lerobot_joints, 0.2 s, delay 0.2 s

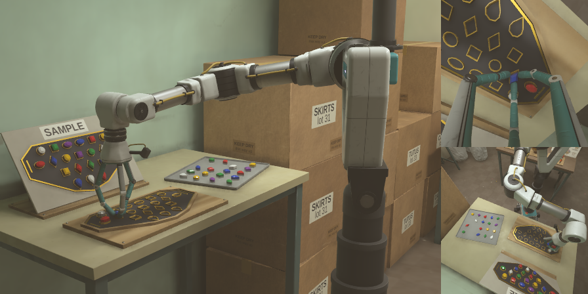R joints 80 22 -90 82 80 -84 -3, 650 -54 30, 0 1 -100, 44 90 1, 17, tips 0 -16 200, 13 7 199, -13 6 199. Torso joints 386. Base. Camera 156 1377 569, 14 -96 -23, -99 -15 0
{"j1.pos": 79.9, "j2.pos": 21.8, "j3.pos": -89.9, "j4.pos": 82.4, "j5.pos": 79.9, "j6.pos": -84.2, "j7.pos": -2.7, "grip.pos": 10, "thumb_x.pos": 0.0, "thumb_y.pos": -16.5, "thumb_z.pos": 199.9, "index_x.pos": 12.8, "index_y.pos": 7.3, "index_z.pos": 199.4, "middle_x.pos": -12.8, "middle_y.pos": 6.1, "middle_z.pos": 199.4, "t1.pos": 385.7, "forward.pos": 0.0, "left.pos": 0.0, "turn_left.pos": 0.0}

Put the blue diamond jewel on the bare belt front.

{"j1.pos": 80.9, "j2.pos": 23.0, "j3.pos": -89.2, "j4.pos": 85.2, "j5.pos": 80.5, "j6.pos": -85.7, "j7.pos": -1.3, "grip.pos": 17, "thumb_x.pos": 0.0, "thumb_y.pos": -23.3, "thumb_z.pos": 199.8, "index_x.pos": 19.9, "index_y.pos": 10.9, "index_z.pos": 199.3, "middle_x.pos": -19.5, "middle_y.pos": 10.0, "middle_z.pos": 199.3, "t1.pos": 385.7, "forward.pos": 0.1, "left.pos": -0.2, "turn_left.pos": 0.0}
